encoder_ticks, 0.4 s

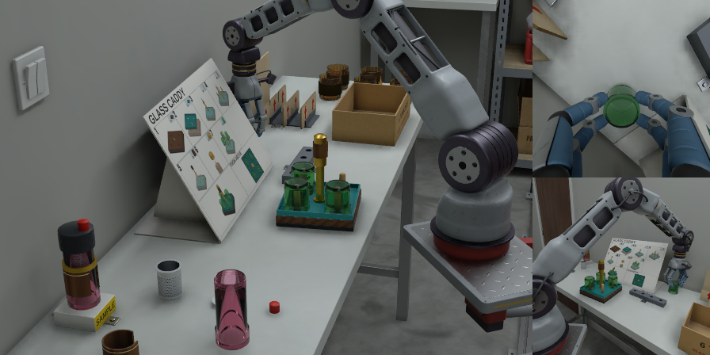R joints 60 39 80 0 61 -166, 643 -560 876, 1 0 -100, -27 96 0, 37, tips 18 -26 146, 18 27 147, -18 28 146, -18 -28 147. Torso joints 291. Base. Camera 1241 1464 1672, -28 -87 -40, -95 31 -2
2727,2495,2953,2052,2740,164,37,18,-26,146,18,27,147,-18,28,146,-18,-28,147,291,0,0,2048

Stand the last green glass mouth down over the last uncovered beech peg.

2727,2492,2955,2052,2742,164,20,18,-19,144,18,15,144,-18,16,143,-18,-16,143,291,0,0,2048
